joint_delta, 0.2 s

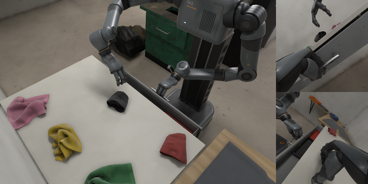R joints 48 64 -49 100 105 -65 -51, 557 -177 214, -1 0 -100, 7 100 0, 83, tips 17 -3 124, 28 97 125, 6 96 125, -17 97 121. L joints -6 23 -69 97 -68 -62 97, 376 -18 36, 48 -2 -88, -88 2 -48, 0, tips 16 -42 122, 24 -52 124, 6 -50 122, -13 -52 122. Torso joints 637. Base. Camera 1038 450 953, -48 -47 -74, -70 72 0

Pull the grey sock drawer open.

R499502500504499502501499t500501500i500500500m500500500r500500500 L494502497508496494497500t506467481i498522488m500507496r501509496 B448500504
